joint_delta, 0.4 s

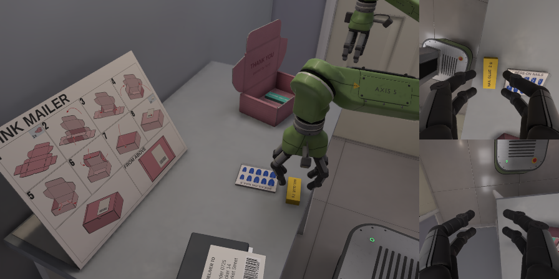R joints 17 -26 56 78 54 -139 -54, 411 -298 121, 0 0 -100, 0 100 0, 50, tips 19 -33 147, 18 33 147, -18 33 147, -18 -34 147. L joints 26 -29 52 74 46 -122 -145, 380 321 53, 2 -7 -100, 95 31 0, 47, tips 19 31 146, 18 -31 147, -18 -31 147, -18 31 146. Torso joints 781. Base. Camera 246 939 612, 41 -68 -60, -86 -52 0

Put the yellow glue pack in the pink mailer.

R500500500500500500500501t500499500i500500500m500500500r500500500 L503525448481460570462500t500500500i500500500m500500500r500500500 B500500500
